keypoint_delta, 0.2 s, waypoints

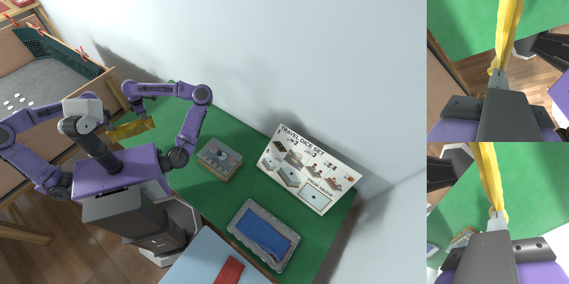R -412 890 736, 0 100 0, -36 0 93, 2. L -586 892 667, 0 100 -1, 36 -1 -93, 2. Base. Camera 1146, -4 84 54, 100 4 0

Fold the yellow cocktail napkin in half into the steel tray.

R500500499502500498499500506 L501500501501500495498500504 B507499413
